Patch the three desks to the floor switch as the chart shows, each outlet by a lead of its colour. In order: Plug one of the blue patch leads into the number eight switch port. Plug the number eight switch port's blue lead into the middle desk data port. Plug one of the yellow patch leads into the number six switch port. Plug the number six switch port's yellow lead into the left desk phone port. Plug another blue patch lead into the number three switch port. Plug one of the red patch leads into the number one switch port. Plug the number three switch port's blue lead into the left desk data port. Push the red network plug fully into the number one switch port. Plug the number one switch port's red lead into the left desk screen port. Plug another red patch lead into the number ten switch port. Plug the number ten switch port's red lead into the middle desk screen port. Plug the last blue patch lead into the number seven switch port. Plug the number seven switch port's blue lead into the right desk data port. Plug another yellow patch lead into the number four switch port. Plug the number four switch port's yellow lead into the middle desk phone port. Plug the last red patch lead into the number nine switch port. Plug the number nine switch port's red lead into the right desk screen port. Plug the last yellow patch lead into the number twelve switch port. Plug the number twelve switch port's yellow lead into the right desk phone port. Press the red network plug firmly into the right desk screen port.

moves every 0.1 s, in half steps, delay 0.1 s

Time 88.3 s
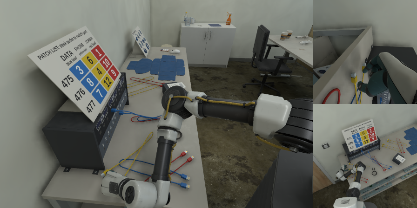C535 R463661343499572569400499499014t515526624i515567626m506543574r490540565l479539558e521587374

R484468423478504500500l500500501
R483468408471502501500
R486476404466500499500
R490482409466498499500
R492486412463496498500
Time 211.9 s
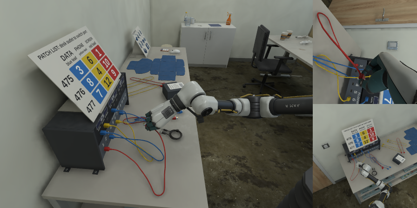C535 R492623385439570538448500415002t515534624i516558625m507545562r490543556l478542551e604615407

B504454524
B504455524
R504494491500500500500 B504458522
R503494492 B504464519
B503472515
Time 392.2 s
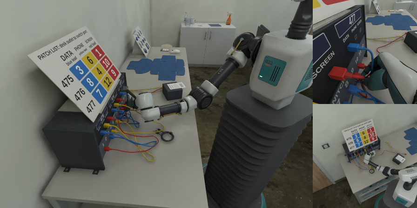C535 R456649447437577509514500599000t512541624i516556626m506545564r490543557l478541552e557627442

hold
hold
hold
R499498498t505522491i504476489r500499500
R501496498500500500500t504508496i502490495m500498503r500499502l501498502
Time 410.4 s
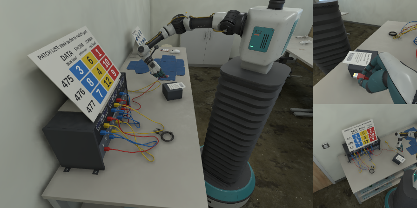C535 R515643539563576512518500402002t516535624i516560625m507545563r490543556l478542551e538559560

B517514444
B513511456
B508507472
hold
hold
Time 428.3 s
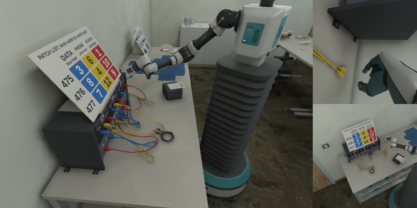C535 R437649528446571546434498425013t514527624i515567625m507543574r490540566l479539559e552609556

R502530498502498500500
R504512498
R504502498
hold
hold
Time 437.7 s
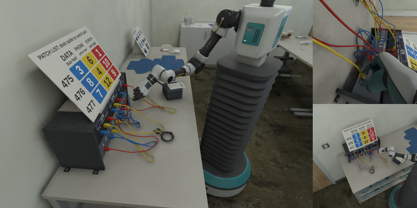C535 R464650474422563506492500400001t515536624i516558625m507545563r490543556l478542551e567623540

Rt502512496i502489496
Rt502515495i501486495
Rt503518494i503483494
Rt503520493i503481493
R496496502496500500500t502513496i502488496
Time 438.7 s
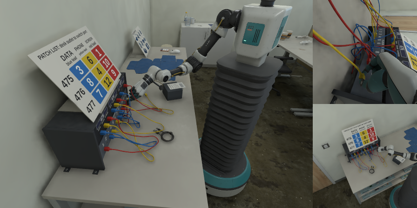C535 R458650474422562501494494400002t514535624i516559625m507545563r490543556l478542551e563620540

R490494500t503516495i502485495
R492494500
R490494500
hold
R492494502
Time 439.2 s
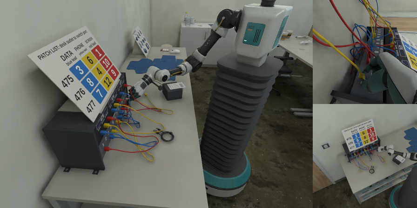C535 R458650474422562499495492400002t515535624i516558625m507545563r490543556l478542551e562620540

R492494502
R492492502
R494490500
R494488500
hold
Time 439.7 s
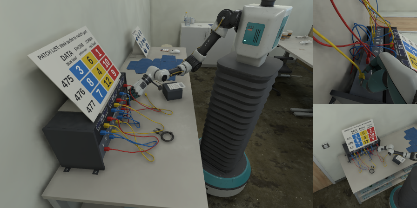C535 R457650474422562499495492400001t515535624i516559626m507545563r490543556l478542551e562620541

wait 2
R496494500
R498494500
R498494498
R496494498
R494494498
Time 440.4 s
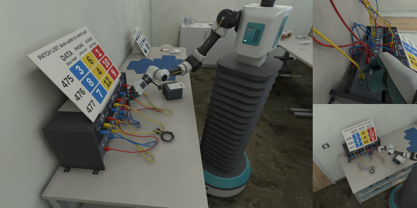C535 R457650474421562499495492400001t515535624i516559626m507545563r490543556l478542551e562620540

R494494500
hold
hold
R498494500
R504494500
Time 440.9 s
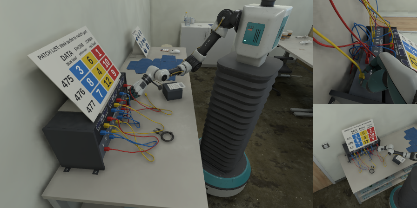C535 R457650474422562499495492400001t515535624i516559626m507545563r490543556l478542551e562620540

R504494498
hold
hold
R502494498
R498494498
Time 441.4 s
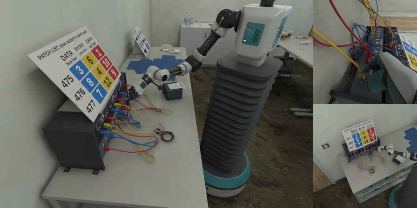C535 R457650474422562499495492400002t515535624i516559626m507545563r490543556l478542551e562620540

R496494498
R494494500
R494494500
hold
hold
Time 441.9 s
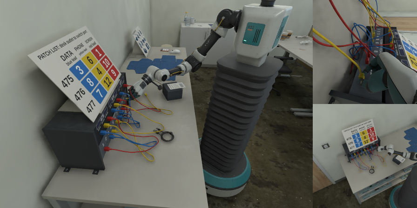C535 R457650474422562499495492400002t515535625i516559626m507545563r490543556l478542551e562620540

R490494504498498500500t502525490i504477490m500500501r499500501l500500501
R484496508t504536483i507467482
R478496508498496500500t504536482i506466481
R472496505500496498500r500500499
R470498505500496498500i506465481m500500499l500500499
R466498505
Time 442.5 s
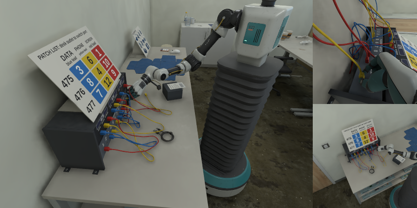C535 R456650474421562496498491400000t516537624i517559626m507545563r490543557l478542552e560619541

R464500505
R464500505
R466498505
R470496505
R476496503498502496500
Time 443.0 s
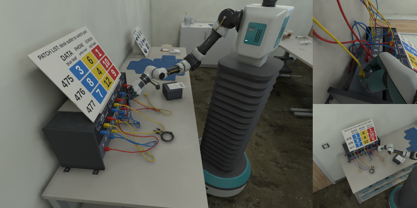C535 R454650475421561496499491400000t518538624i516560626m507545563r490543556l478542551e559618540

R482496502
hold
hold
R492496500500502498500
R500496500500500500500t500524489i504473487m500500502r500499502l500499501
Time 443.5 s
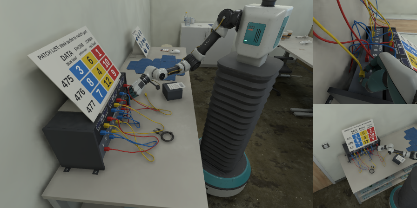C535 R454650475421561496498491400000t518538624i516560626m507545563r490543556l478542551e559618541

R504496496504502496500t499505498i501491496m499499508r500498507l501498505
R508494496508506494500t498494500i499502499m499499506r500498506l501499506
R514492492512508494500t498491501i499504500m500499508l501498507
R516492492510508494500t498491501i499505500m500500505r500500502l500499505
R512492494506506494500t499495501i499503500m500500504r500500502l500499504
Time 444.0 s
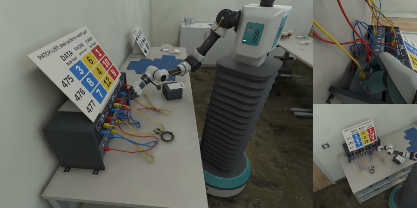C535 R456650475420561502495497400005t516533624i516562625m506543570r490540562l479540557e562620539

Rt500499500r500500502l500500503
Ri500499500r500500502
Rt500507500i500494500r500500502
R502496500t500506500i501494500l500500499
Rt500506500i501494500
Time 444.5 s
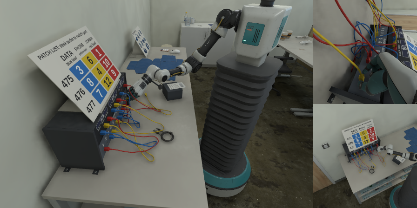C535 R457649474422562505493499400009t515530625i515564626m506543574r490540565l479539561e562620537

Ri501494500
Rt501508498i501492498l500500499
Rt502523492i504478491m500500498r500500498l500500497
Rt504536483i507466481m500500497r500500497l501500497
Rt505539480i506463478m500500497r500500497
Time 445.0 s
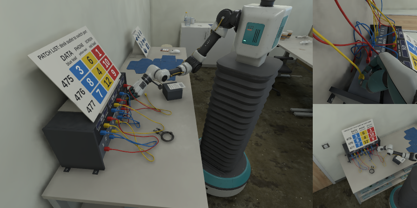C535 R457649474422562505493499400001t515534625i518558626m506543573r490540566l478539559e562620537

Rm500500497r500500497l501501497
Rm500500497r500500497
Ri507464479m500500497r500500497l500500498
Rm500500497r500500497l500500498
hold
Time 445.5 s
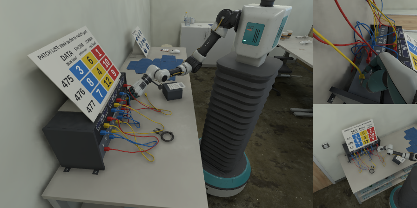C535 R457649474422563505493499400000t514535625i516557626m506544568r490540560l479540555e562620537

Rm500500497r500501497l500501498
hold
R504494498
R498494500m500501498r500501499l500501499
R486496502500496500500
R478496506500494502500
R476496507502492502500r499501499
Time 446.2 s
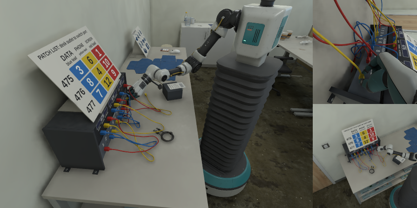C535 R457649474422563505493499400001t515535625i517557626m506545564r490541557l478541552e561620537

R476498507502494502500
R474500507500494502500
R474500507
R478496508
R478494506
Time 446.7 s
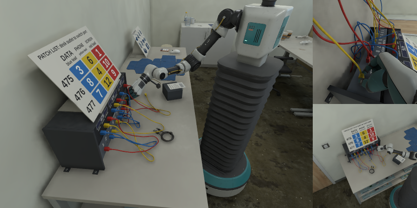C535 R455649475422562500499499400000t516536624i517558626m506545563r490542556l478542551e559618539

R478494502
R476496499
R476500499
R476502503
R476500506500500498500
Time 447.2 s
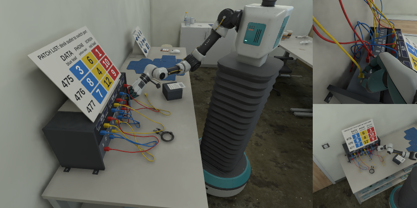C535 R455649475421562501499499400000t517536624i517558626m506545563r490542556l478542551e559618538

R476498507
R476496505
R480496504500502498500
R488498502500506500500
R490498500500506500500
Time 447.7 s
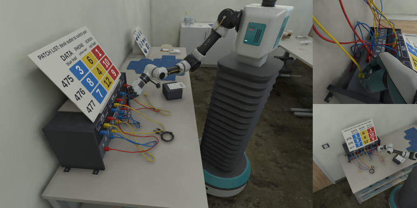C535 R455649475422562501499500400000t517536624i517558626m506545563r490542556l478542551e559618538

R490498500500504498500
hold
hold
R494496500r500501500
R500496500t502527488i505473487m500500502r500500501l500500501
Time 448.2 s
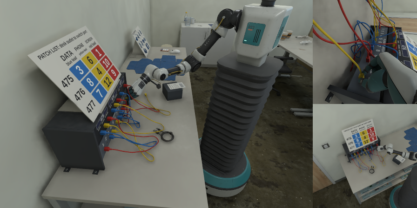C535 R455649475421562503496500400000t517536624i517558626m506545563r490542556l478542551e560619538

R502496500t500507497i501492496m500498504r500499504l501498503
R504494500500500500500t499493500i499507500m500499509r500499506l501498507
R514488500t499491500i499509500r500499505
R530482499t499490500i499509500m500500505r500500502l500499505
R552474497t500495500i500504500m500500502r500500502l500500504
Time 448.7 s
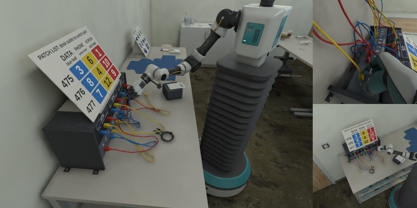C535 R457648475421562503496500400010t515529624i515565625m507543572r490541563l479539558e561619539

R568466497t500499500m500500502r500500502l500500503
R574462508498512498500i500499500r500500502
R570462519498526496500l500500499
R553468527498536494500r500499501
R533478531498538494500
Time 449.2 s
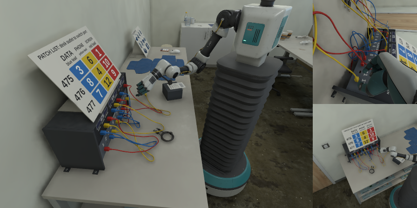C535 R473640477423563511485499401014t515526624i515567625m507543574r490541565l479539560e571624544

R519486532498540494500
R513490534500540496500
R509494534500540496500
R509496534498540496500
R507498534498540498500
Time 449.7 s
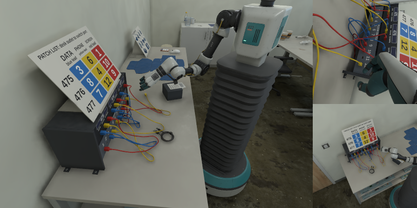C535 R477638487435567535452499413014t515527624i515567625m507543574r490540566l479539560e577626541

R505500536500540498500
R503504538500540498500
R501508540500540498500
R501512540500540498500
R501514538500540498500
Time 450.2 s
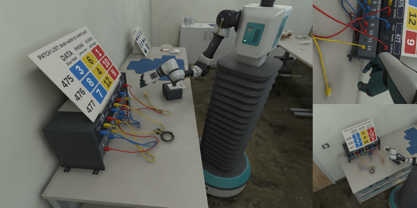C535 R479640498453569555424499435014t515527624i515567625m507543574r490540566l479539560e577627537

R501516538500540498500
R503520540500540498500
R503524540500540500500
R501530538500538500500
R501540532500530500500
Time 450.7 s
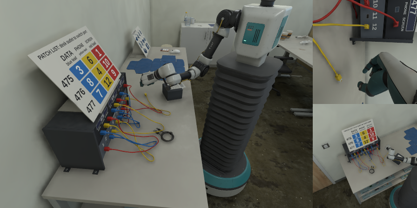C535 R480646509475570567406500466014t515527624i515567625m507543574r490540566l479539560e575626534

R502546522500520500500
R504540510500510500500
R504528500
R502514496
R502504498
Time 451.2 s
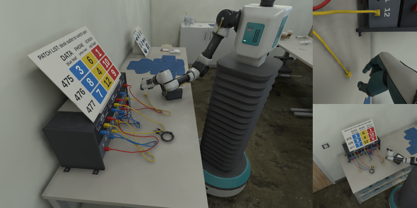C535 R480656513484570570402500478014t515527624i515567625m507543574r490540566l479539560e574626533

hold
hold
R500512502500496500500
R498528504502494500500
R500542506502492500500
R500544504500492502500
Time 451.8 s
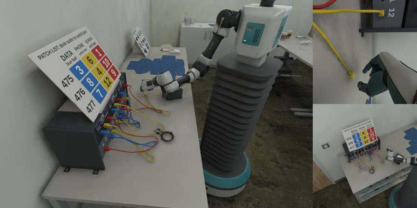C535 R479659513483570569403500476014t515527624i515567625m507543574r490540566l479539560e575626533

R502536504t500505499i500495499m500500499
R502520500t500504500i500496500m499500500
R502508498t500504500i500496500
R502504498t500503501i500497501m500500501
Rt500503500i500496500
